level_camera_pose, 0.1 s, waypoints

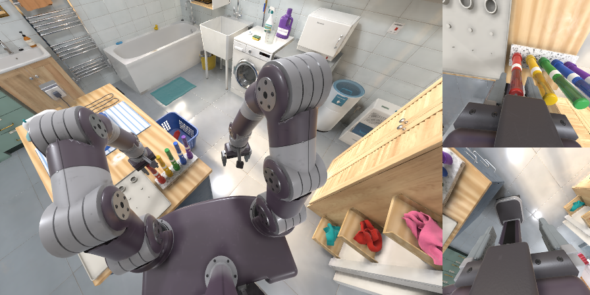R 65 619 328, 0 100 0, 98 0 21, 94. L -344 683 318, 0 100 -1, 68 0 74, 42. Base. Camera 890, 0 84 54, 100 0 0
R516655332500600500598500521094 L414671329500600499568500574042 B500500500

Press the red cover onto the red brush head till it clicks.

L415666329500600499568501574042
